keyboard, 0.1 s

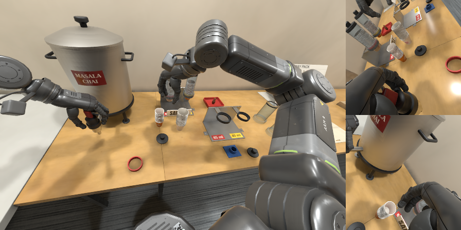R 9 254 356, 0 100 0, -65 0 76, 41, tips 15 19 124, 24 75 125, 6 75 126, -10 40 66, -21 39 60. L -261 343 283, 0 100 -1, -86 -1 -51, 48, tips 16 -15 125, 24 -78 125, 7 -78 125, -10 -40 58, -22 -40 53. Head -32 36. Camera 498, 6 70 71, 100 -9 0

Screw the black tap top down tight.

R> x1 L> q10 little 0 0 2
